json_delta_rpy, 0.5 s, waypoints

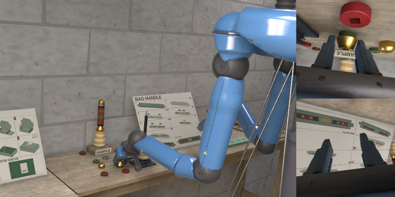R 522 -299 127, 58 33 -74, -50 87 0, 52. L 587 192 25, 68 -24 -69, 34 94 0, 39. Base. Camera -514 1198 622, 68 -71 -20, -71 -70 8

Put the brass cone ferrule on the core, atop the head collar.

{"left": {"position": {"x": -2.3, "y": -0.8, "z": 10.7}, "grip": 0.32}, "base": {"forward": 0.0, "left": 0.1, "turn_left": 0.0}}
